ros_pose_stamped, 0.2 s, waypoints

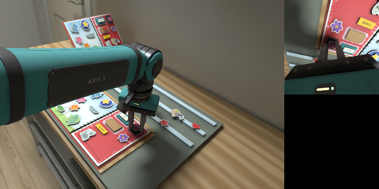R 688 81 49, 0 0 -100, -43 90 0, 24. Camera 345 -199 492, 64 50 -59, 66 -74 9
pose: {position: {x: 0.6881, y: 0.0809, z: 0.0487}, orientation: {x: 0.223, y: -0.975, z: -0.001, w: 0.001}}
gripper: {position: 0.0244}

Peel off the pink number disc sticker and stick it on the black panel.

pose: {position: {x: 0.6877, y: 0.0805, z: 0.0463}, orientation: {x: 0.227, y: -0.974, z: -0.001, w: 0.000}}
gripper: {position: 0.0314}
